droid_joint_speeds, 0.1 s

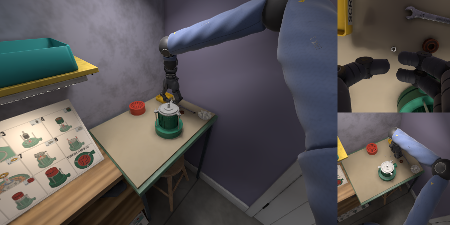R joints 120 21 -128 88 -65 29 -72, 863 -135 69, -1 0 -100, -70 -72 1, 10, tips 0 -18 157, 15 15 159, -15 15 159. Torso joints 524. Base. Head -8 36. Camera 144 -17 535, 79 -12 -60, -15 -99 0

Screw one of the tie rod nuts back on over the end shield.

[-0.13, 0.02, 0.03, 0.03, 0.03, -0.15, -0.15, 0.91, 0.000, 0.000, 0.000, 0.000, 0.000, 0.000, 0.000, 0.000, 0.000, 0.003, 0.000, 0.000, 0.00, 0.00, 0.00]
